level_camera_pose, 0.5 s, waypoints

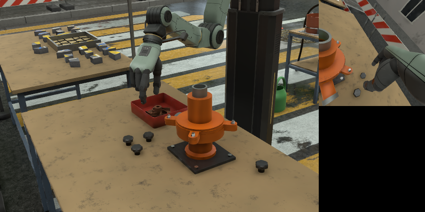R -53 454 1111, 0 100 0, -47 0 -88, 41, tips 20 16 149, 19 100 150, 8 53 90, -13 48 79. Base. Camera 1440, -2 41 91, 100 5 0
R487614528500600500453500412041t500500500i500500500m500500500r500500500 B500500500

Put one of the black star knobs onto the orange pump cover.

R465631536499600499447499415025t500512499i501484499m500500498r500501498
